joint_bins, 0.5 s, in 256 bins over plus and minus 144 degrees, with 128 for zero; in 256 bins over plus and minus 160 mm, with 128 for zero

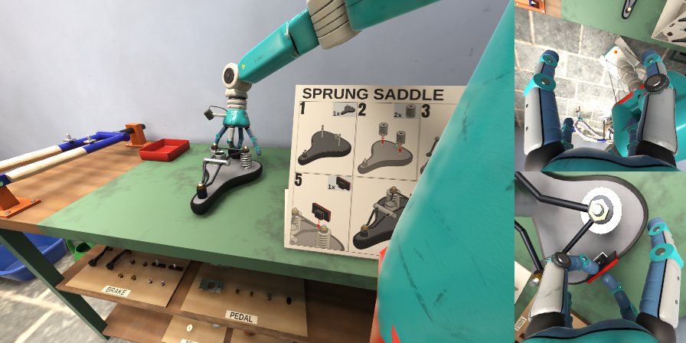R joints 78 57 -102 54 -54 71 -115, 538 -419 67, -11 21 -97, 43 -87 -24, 11, tips 0 -12 111, 79 0 120, 0 13 111, -78 0 121. L joints 134 21 -83 43 -51 113 -32, 420 -9 525, 0 0 -100, 0 -100 0, 126, tips 0 73 123, 73 0 123, 0 -73 123, -73 0 123. Torso joints 516. Base. Head -49 29. Camera 137 -69 276, 58 -66 -48, -75 -66 0

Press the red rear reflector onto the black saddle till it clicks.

140 134 121 145 118 124 143 96 128 114 130 136 128 122 128 144 130 120 128 122 128 128 128 128 128 128 128 255 128 128 128 128 128 128 128 128 128 128 128 128 128 128 128 128 128 128
